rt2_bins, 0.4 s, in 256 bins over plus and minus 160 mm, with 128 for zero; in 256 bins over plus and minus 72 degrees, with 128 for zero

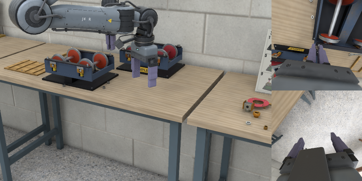R 160 -246 210, 0 0 -100, 0 -100 0, 94. L 329 332 158, 0 -1 -100, -50 87 -1, 12. Base. Camera -439 -1191 638, 47 79 -39, 86 -52 0

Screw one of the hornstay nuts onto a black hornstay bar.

0 128 128 128 128 128 128 0 127 136 122 128 128 129 231 128 128 128
